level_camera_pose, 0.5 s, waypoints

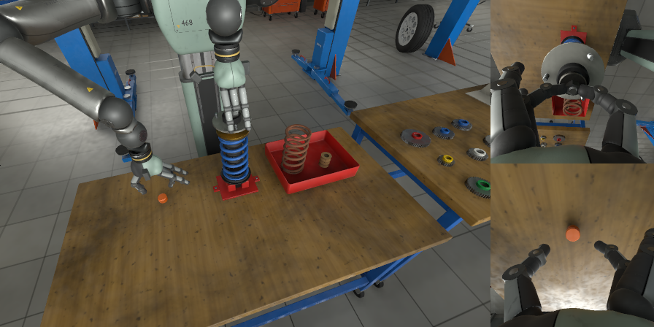R -316 610 487, 0 100 0, 95 0 31, 71, tips 0 -46 145, 23 103 129, 0 43 147, -23 102 129. L -45 353 556, 1 100 0, -29 0 96, 15, tips 0 18 129, 23 -79 145, 0 -14 131, -23 -83 144. Base. Camera 686, -1 72 70, 100 2 0
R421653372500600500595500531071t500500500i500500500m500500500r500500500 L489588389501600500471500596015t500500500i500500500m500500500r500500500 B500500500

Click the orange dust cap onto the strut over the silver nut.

Rt500501500m500501500 L489588389501600501418500557026t500506500i500494497m500493500r500495496
